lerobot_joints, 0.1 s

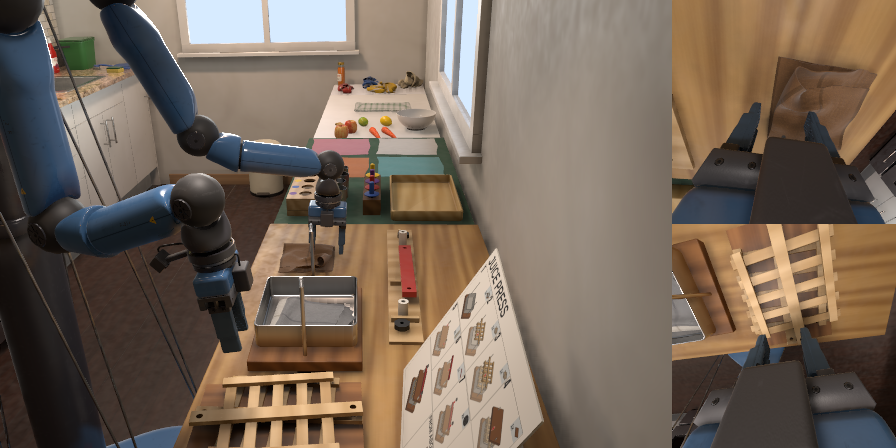R joints 26 -3 117 4 -106 -24, 402 -355 192, 14 0 -99, -1 -100 0, 46. L joints 7 17 63 0 -83 -98, 513 274 36, -6 0 -100, -100 1 6, 64. Torso joints 842. Base. Camera 593 -1132 709, -4 92 -40, 100 3 -3
{"right_j1.pos": 25.7, "right_j2.pos": -3.3, "right_j3.pos": 116.6, "right_j4.pos": 3.6, "right_j5.pos": -106.0, "right_j6.pos": -24.1, "right_grip.pos": 49, "left_j1.pos": 7.5, "left_j2.pos": 17.3, "left_j3.pos": 62.8, "left_j4.pos": -0.3, "left_j5.pos": -83.3, "left_j6.pos": -98.3, "left_grip.pos": 68, "t1.pos": 842.2, "forward.pos": 0.0, "left.pos": 0.0, "turn_left.pos": 0.0}

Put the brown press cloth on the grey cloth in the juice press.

{"right_j1.pos": 25.7, "right_j2.pos": -3.3, "right_j3.pos": 116.6, "right_j4.pos": 3.6, "right_j5.pos": -106.0, "right_j6.pos": -24.1, "right_grip.pos": 49, "left_j1.pos": 7.5, "left_j2.pos": 17.9, "left_j3.pos": 59.6, "left_j4.pos": -0.3, "left_j5.pos": -80.5, "left_j6.pos": -98.3, "left_grip.pos": 68, "t1.pos": 842.2, "forward.pos": 0.0, "left.pos": -0.1, "turn_left.pos": 0.0}
